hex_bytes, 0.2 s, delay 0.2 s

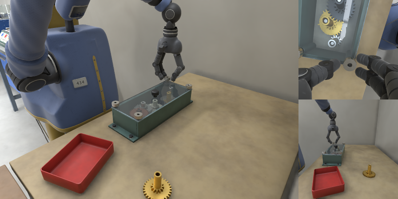R 87 355 873, 0 100 0, -83 0 55, 30, tips 0 -27 177, 15 26 178, -15 26 178. Base. Camera 1283, 0 48 88, 100 0 0

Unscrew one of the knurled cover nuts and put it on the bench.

8087FA808805809C73CCE800800800800800800800800800800800800
